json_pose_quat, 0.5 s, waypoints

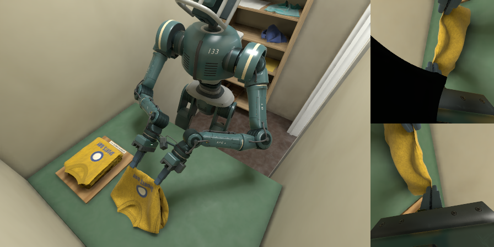R 603 -4 953, 80 -5 -60, 60 -3 80, 2. L 604 121 954, 78 -21 -59, -60 3 -80, 2. Base. Camera 839 368 1633, -58 -35 -73, -54 84 3
{"right": {"position": [0.603, -0.004, 0.953], "rotation": [0.329, 0.649, 0.614, 0.307], "gripper": 0.002}, "left": {"position": [0.604, 0.121, 0.954], "rotation": [0.250, -0.586, 0.673, -0.375], "gripper": 0.002}, "base": [0.000, 0.000, 0.000]}

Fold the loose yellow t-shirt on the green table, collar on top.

{"right": {"position": [0.579, -0.001, 0.943], "rotation": [0.326, 0.650, 0.615, 0.304], "gripper": 0.000}, "left": {"position": [0.581, 0.122, 0.944], "rotation": [0.246, -0.589, 0.676, -0.369], "gripper": 0.000}, "base": [0.000, 0.000, -0.001]}
